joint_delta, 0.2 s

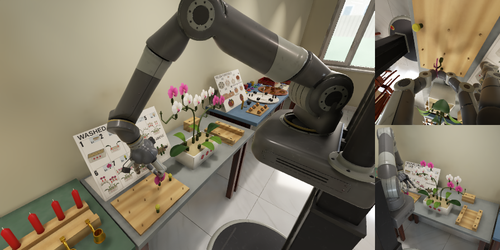R joints -40 57 -4 91 -24 62 21, 474 264 101, -19 -34 -92, 97 5 -22, 0, tips 0 -13 175, 30 106 171, 0 9 177, -30 104 172. Torso joints 839. Base. Camera 24 621 642, 56 -67 -48, -76 -65 3

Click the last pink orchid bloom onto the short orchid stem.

R500427497590507470514501t500522489i500494504m500467480r500496502 B500500500
